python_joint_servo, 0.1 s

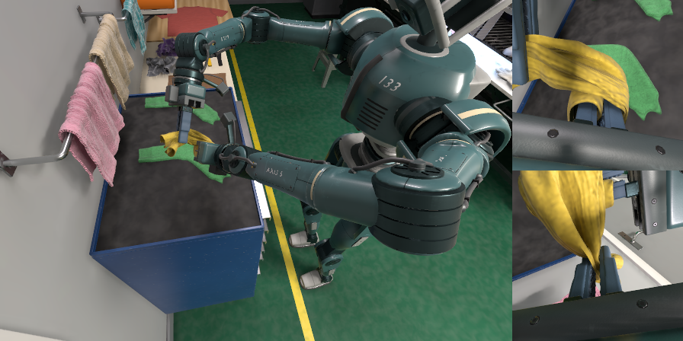R joints 90 24 -79 78 -79 57 -150, 583 25 1194, 24 67 -70, -43 72 54, 7. L joints 117 32 -133 105 65 -1 -174, 538 15 1132, 44 -72 -53, -85 -14 -51, 4. Torso joints 506. Base. Camera 506 489 1639, -14 -60 -79, -98 18 4
right.servo_j([1.568, 0.427, -1.375, 1.365, -1.372, 1.001, -2.619])
right.gripper.move(0.007)
left.servo_j([2.048, 0.550, -2.326, 1.833, 1.136, -0.017, -3.029])
left.gripper.move(0.004)
torso.move(0.506)
base.move(0.000, 0.000, 0.000)

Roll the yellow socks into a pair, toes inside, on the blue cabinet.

right.servo_j([1.560, 0.387, -1.377, 1.307, -1.349, 1.034, -2.650])
right.gripper.move(0.006)
left.servo_j([2.055, 0.544, -2.340, 1.830, 1.118, 0.000, -3.030])
